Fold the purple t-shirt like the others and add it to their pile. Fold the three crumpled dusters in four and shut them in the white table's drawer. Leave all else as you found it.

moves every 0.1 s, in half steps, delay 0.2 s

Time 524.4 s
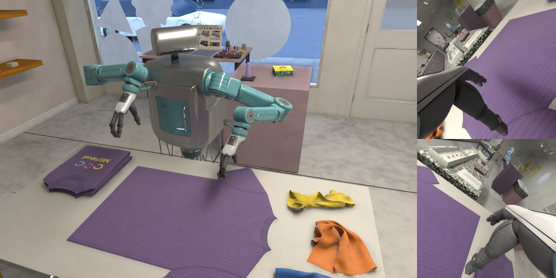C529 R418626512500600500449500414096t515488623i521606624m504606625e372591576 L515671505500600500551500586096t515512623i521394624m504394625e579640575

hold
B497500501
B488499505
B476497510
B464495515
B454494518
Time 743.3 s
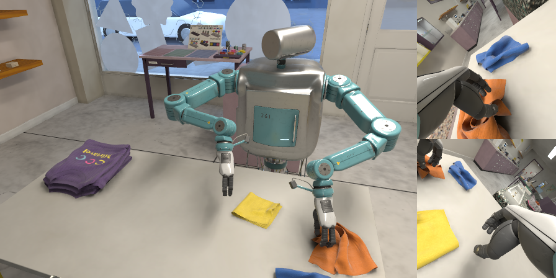C529 R513669469500600500491500400040t515519624i521575625m504574625e462620545 L585690426500600500489500599032t515477624i521430625m504430625e649626481

L500508500
L500516500e496500500
L502522500500498500500
L502520498
L502516500
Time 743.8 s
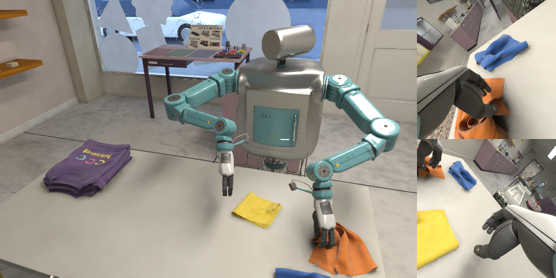C529 R513669469500600500491500400040t515519624i521575625m504574625e462619545 L585693426500600500489500599032t515477624i521430625m504430625e648627481

hold
hold
Lt500498500i500502500m500502500
Lt501495499i500503499
Lt500499500i500501500m500501500
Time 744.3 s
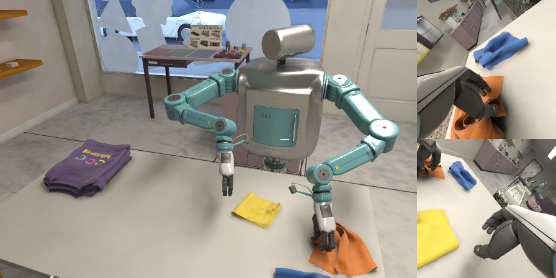C529 R513669469500600500491500400040t515519624i521575625m504574625e462619545 L586695426500600500488500599032t515477624i521430625m504430625e648628481

Lt500495499i500503499m500502499
Lt500501501i500499501m500501500
Lt500499500i500501500m500501500
Lt501488497i500508498m500505499
Lt500499500i500501500m501500500
Lt501490498i500506499m500503499
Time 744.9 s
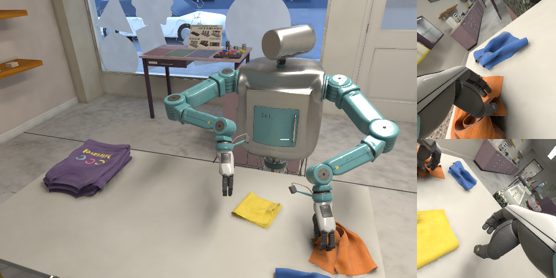C529 R513669469500600500491500400040t515519624i521575625m504574625e462619545 L586695426500600500488500599026t515473624i521433625m504432625e648628481

Lt499505502i500497502m500499501
Lt500498500i500501500m500501500
Lt499504502i500498501m500499501
Lt500498500i500503500m500501500
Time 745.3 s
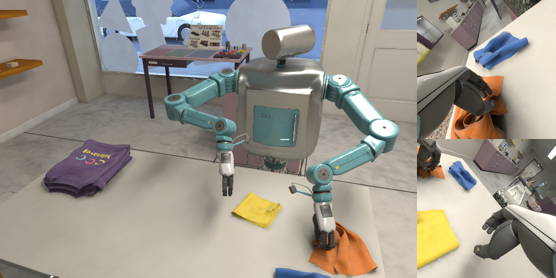C529 R513669469500600500491500400040t515519624i521575625m504574625e462619545 L586695426500600500488500599017t516467624i521436625m504434625e648628481

L502500500t501489497i500508498m500504499
Lt500499500i500503500m500503500
Lt500495499i500503499m500502500
Lt499505502i500497501m500500501
Lt500502500i500499500m500502500
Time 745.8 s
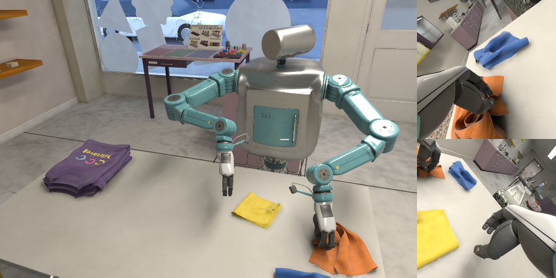C529 R513669469500600500491500400040t515519624i521575625m504574625e462619545 L586695426500600500488500599011t515464624i521440625m504437625e648628481

Lt501490497i500507498m500504499
Lt500500501i500499500m500501500
Lt500499500i500500501m500501500
Lt501491497i500505499m500504499
Lt502482492i499513495m500507497
Lt499504501i500499500m500500501
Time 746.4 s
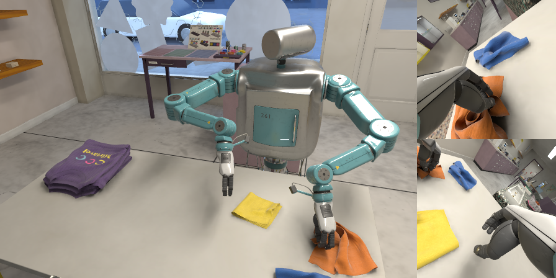C529 R513669469500600500491500400040t515519624i521575625m504574625e462619545 L586695426500600500488500599007t515462624i521441625m504439625e648628481

L500500502t499504501i500499500m500498501
Lt501494498i500506498m500501500
L502500500t503481492i499513495m500506497
Lt503476489i499516493m500508496
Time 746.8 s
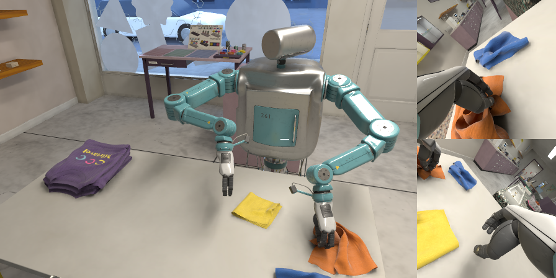C529 R513669469500600500491500400040t515519624i521575625m504574625e462619545 L586695426500600500488500599004t515461623i521443624m504441625e648628481

Lt503479490i499514494
Lt504479490i499515493
Lt504476488i499518492m501506498
Lt505475487i500519491m501507497
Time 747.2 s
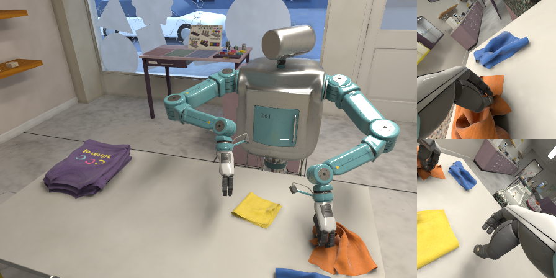C529 R513669469500600500491500400040t515519624i521575625m504574625e462619545 L586695426500600500488500599000t515456622i520445624m504445623e648628481

hold
Lt504475486i498519491m500508496
Li499519491
hold
